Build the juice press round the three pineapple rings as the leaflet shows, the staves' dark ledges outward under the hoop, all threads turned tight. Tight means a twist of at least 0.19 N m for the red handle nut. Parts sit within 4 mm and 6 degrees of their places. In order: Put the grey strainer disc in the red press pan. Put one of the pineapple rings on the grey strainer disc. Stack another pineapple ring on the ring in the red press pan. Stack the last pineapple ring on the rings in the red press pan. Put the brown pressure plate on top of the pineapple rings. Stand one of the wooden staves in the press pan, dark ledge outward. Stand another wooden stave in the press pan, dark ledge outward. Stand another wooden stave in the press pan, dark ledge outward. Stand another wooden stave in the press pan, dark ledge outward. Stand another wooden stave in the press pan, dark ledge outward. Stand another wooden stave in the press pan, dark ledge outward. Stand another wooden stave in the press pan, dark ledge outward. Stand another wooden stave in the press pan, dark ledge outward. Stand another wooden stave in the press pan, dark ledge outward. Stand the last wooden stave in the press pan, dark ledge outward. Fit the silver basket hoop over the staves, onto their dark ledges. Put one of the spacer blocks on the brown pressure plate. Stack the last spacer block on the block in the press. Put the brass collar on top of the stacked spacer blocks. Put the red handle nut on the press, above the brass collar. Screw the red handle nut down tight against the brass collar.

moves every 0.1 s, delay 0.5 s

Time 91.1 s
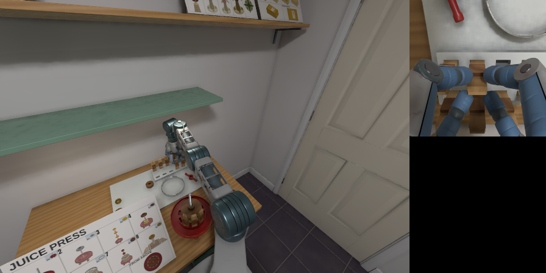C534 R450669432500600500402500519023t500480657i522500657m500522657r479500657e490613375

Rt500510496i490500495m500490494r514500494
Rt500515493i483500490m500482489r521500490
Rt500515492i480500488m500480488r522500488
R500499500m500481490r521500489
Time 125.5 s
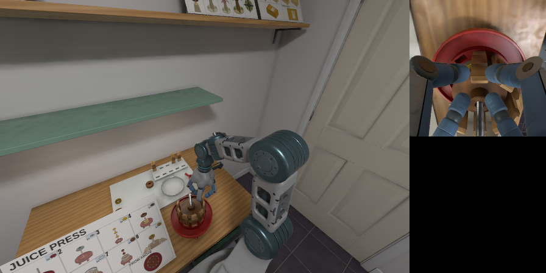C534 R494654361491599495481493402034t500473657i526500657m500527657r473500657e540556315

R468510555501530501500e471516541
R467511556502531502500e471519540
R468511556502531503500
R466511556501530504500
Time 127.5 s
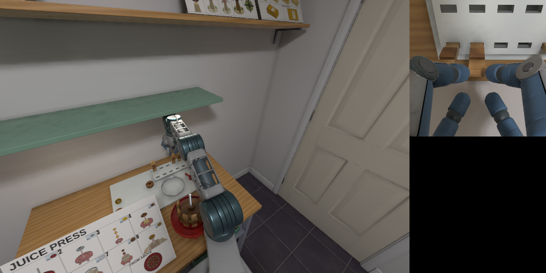C534 R441661446487598518403484518034t500473657i526500657m500527657r473500657e484595371

R500515500
R500514500
R500512500t500504500i495500500m500496500r504500500
R500507500
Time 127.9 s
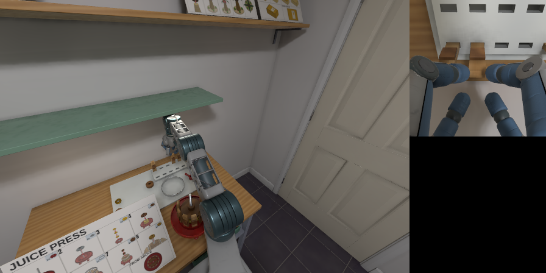C534 R441663446487597518403484517034t500473657i526500657m500527657r473500657e484595371

Ri495500500m500496500r504500500
Rt500504500i495500500m500496500r504500500
Ri495500500m500496500r504500500
Rt500504500i495500500m500496500r504500500
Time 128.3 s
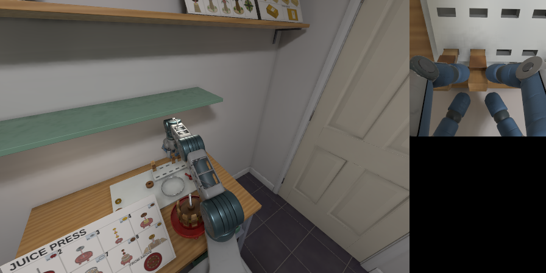C534 R441669446487598518403484516033t500474657i525500657m500526657r474500657e484597371

Rt500504500i495500500m500496500r504500500
Rt500499500i500500499m500501500r505500500
Rt500503498i492500496m500493496r507500496
Rt500509495i484500491m500484492r514500492
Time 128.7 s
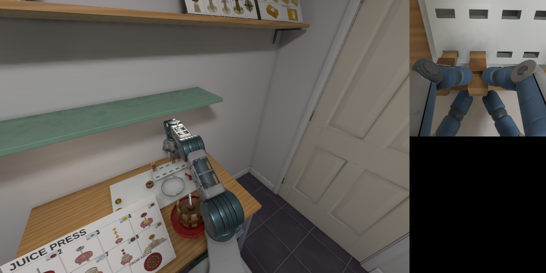C534 R441669446487597518403484516023t500479657i519500657m500521657r479500657e484597371

R500499500t500513493i479500488m500479489r519500489
R500493500t500512494r518500490e502500499
R500486500e503497497
R501483498501502501500e504492496
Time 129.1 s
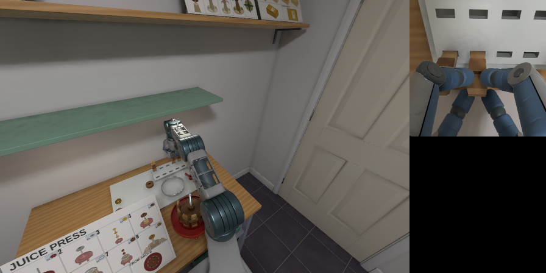C534 R441669446487597518403484516020t500481657i517500657m500520657r482500658e484597371

R502485495501506502500i482500490
R505491488500512504500
R508496481499519507500
R511498470497528509500
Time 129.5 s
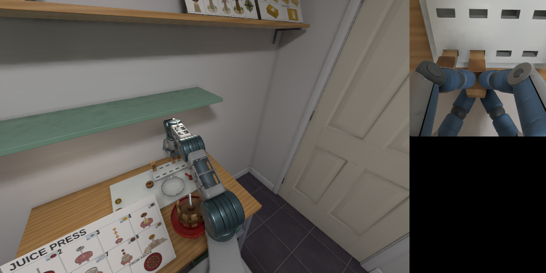C534 R441666446487597518403484516016t500483655i515500656m500518656r483500656e485596371

R514498461495535510500
R515496456492539508500
R515494454489541506500
R514494453488542504500
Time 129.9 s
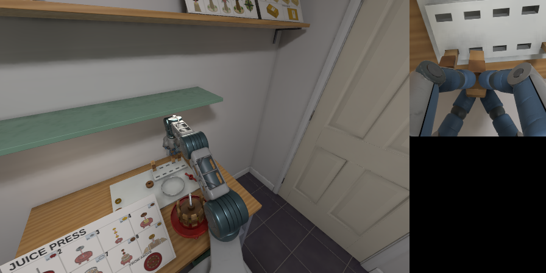C534 R443662441485597521408478533015t500483655i515500656m500518656r483500656e490587366

R514493453488542503500
R514493454489542501500
R513493454489542500500
R512494453489543499500e510487479
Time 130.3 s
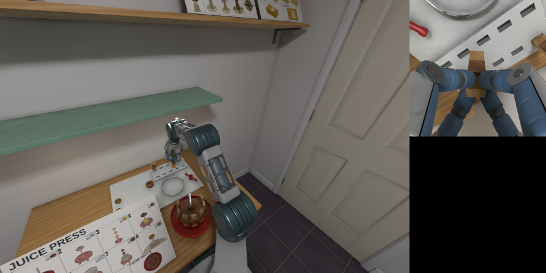C534 R449660423485597520444474579015t500483655i515500656m500518656r483500656e498573354

R514493453490543498500
R515493454492543497500
R513494453492543496500
R512495453493543495500t500509496r518500490
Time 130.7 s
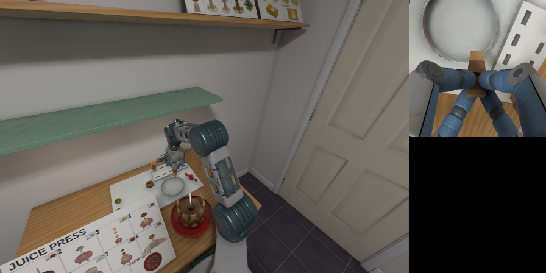C534 R455658406491599514495486599015t500483655i515500656m500518656r483500656e501566345

R513495454494543494500
R513497457495539494500
R512500462496534494500
R509502472497526495500
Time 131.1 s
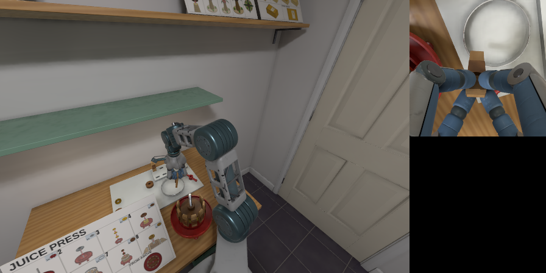C534 R462655383500600504562497578015t500483655i515500656m500518656r483500656e508559333

R506503481498518496500
R502502490499509497500
hold
hold
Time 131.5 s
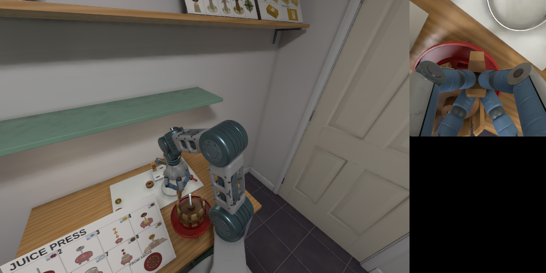C534 R469654364508600495595494531015t500483656i515500656m500517656r483500656e512556325

hold
R501501501498496500500
R501503501497493499500
R500503501498495499500
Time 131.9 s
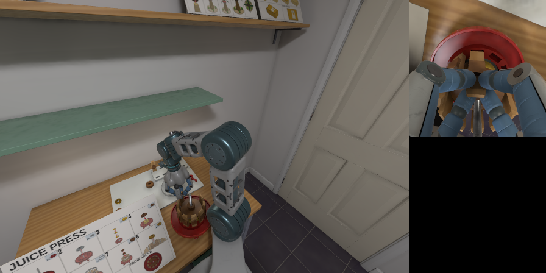C534 R470655359511599493598490515015t500483656i515500656m500517656r483500656e512556323

R500503500
R500502500
R500503500
R500503500
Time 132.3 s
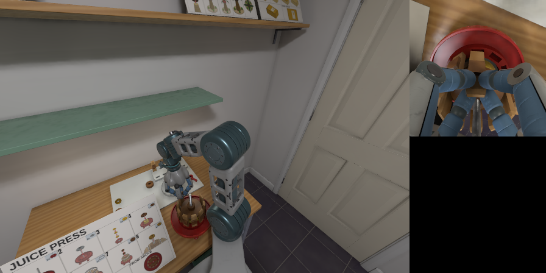C534 R471656359512599491597490520015t500483656i515500656m500517656r483500656e511556324

R500504500
R500506500
R500508500
R500509500
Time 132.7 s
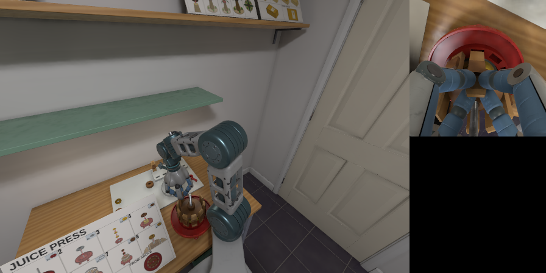C534 R470656359512599491597490522015t500483656i515500656m500517656r483500656e510556325

R500509500
hold
hold
hold
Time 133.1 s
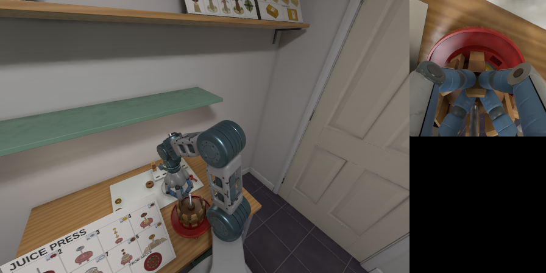C534 R471659359513599491597490522015t500483656i515500656m500517656r483500656e509557326

Rt500507497i486501493m500485492r514501492
Rt500502499i495500498m500495498r505500498
Rt500499500i501500500m500501500r499500500
Rt500497500i503500500m500503500r497500500
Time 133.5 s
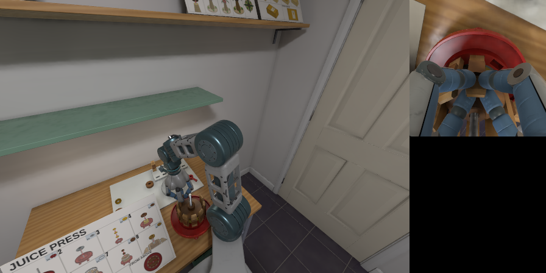C534 R471662359512599491597490522016t500483656i515500657m500518656r483500656e508557327

Rt500495500i505500500m500505500r495500500
Rt500492501i510500500m500507500r493500500
Rt500493501
Rt500497501m500503501
R500499500i502500501
R500493499r499500501
R500486498e510499496
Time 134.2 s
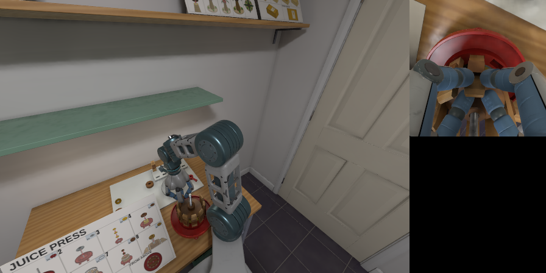C534 R471662359512599491597490522024t500478656i519500657m500522657r479500657e508557327

R500483500500498500500
R498485504499495501500
R492489509499489502500
R488493514498483502500
